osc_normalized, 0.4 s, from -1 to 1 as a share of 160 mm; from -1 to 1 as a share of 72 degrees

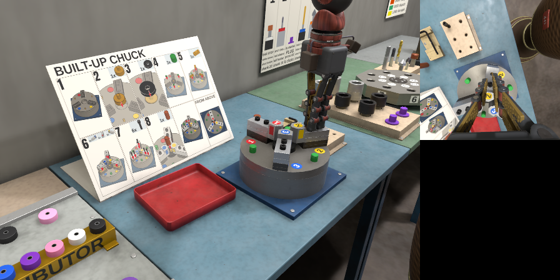R 436 165 150, 0 0 -100, -100 9 0, 12. Camera -93 780 507, 75 -47 -47, -53 -85 1

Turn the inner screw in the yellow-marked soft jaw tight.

[0.004, 0.000, 0.001, 0.003, 0.003, 0.126, 0.75]
